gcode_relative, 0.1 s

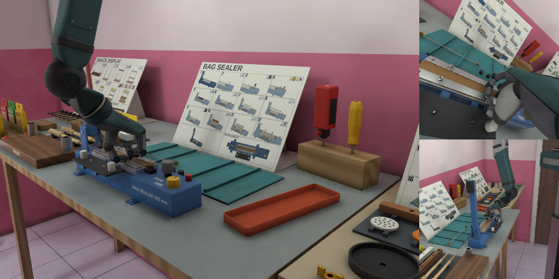R 299 -317 869, 12 3 -99, 42 -91 2, 0, tips 14 38 106, 24 54 108, 6 45 71. Base. Camera -499 -459 1138, 96 -5 -26, -6 -100 -1

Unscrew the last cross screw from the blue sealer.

M100 (index) -0.1 -1.3 -0.2
